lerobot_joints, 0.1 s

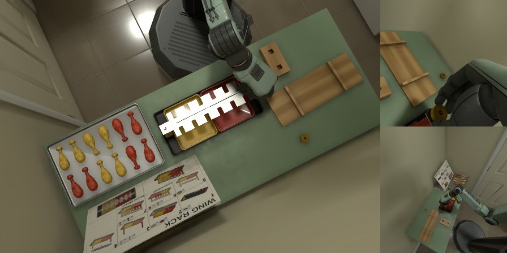R joints -29 1 113 25 -87 -39, 421 300 1016, -1 0 -100, 30 95 -1, 22, tips 18 35 148, 31 77 150, 8 75 150, -13 49 75. Torso joints 833. Base. Camera 720 199 2028, -11 -5 -99, -31 95 -1
{"j1.pos": -28.6, "j2.pos": 0.9, "j3.pos": 113.2, "j4.pos": 24.8, "j5.pos": -86.6, "j6.pos": -39.2, "grip.pos": 19, "thumb_x.pos": 18.2, "thumb_y.pos": 35.0, "thumb_z.pos": 148.2, "index_x.pos": 31.0, "index_y.pos": 76.9, "index_z.pos": 150.0, "middle_x.pos": 7.6, "middle_y.pos": 74.6, "middle_z.pos": 149.8, "ring_x.pos": -13.2, "ring_y.pos": 48.7, "ring_z.pos": 75.0, "t1.pos": 833.5, "forward.pos": 0.0, "left.pos": 0.0, "turn_left.pos": 0.0}

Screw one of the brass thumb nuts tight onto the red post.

{"j1.pos": -33.6, "j2.pos": -2.9, "j3.pos": 117.4, "j4.pos": 12.7, "j5.pos": -80.0, "j6.pos": -20.0, "grip.pos": 6, "thumb_x.pos": 20.8, "thumb_y.pos": 43.8, "thumb_z.pos": 146.2, "index_x.pos": 30.1, "index_y.pos": 71.0, "index_z.pos": 149.0, "middle_x.pos": 7.8, "middle_y.pos": 70.7, "middle_z.pos": 148.6, "ring_x.pos": -13.2, "ring_y.pos": 48.7, "ring_z.pos": 72.0, "t1.pos": 833.5, "forward.pos": 0.0, "left.pos": 0.0, "turn_left.pos": 0.0}
